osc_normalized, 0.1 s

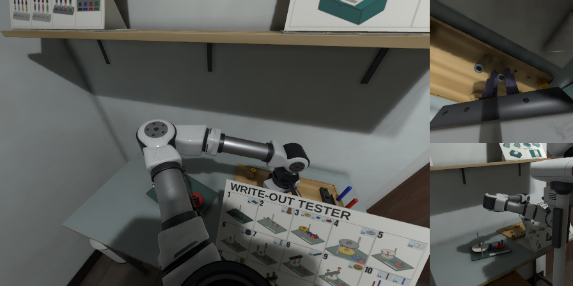R 579 -147 966, 0 0 -100, -53 85 0, 17. Base. Camera 255 15 1474, 77 14 -63, 17 -98 0

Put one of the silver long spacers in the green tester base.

[-0.001, 0.003, 0.018, 0.000, 0.000, 0.000, 1.00, 0.000, 0.000, 0.000]
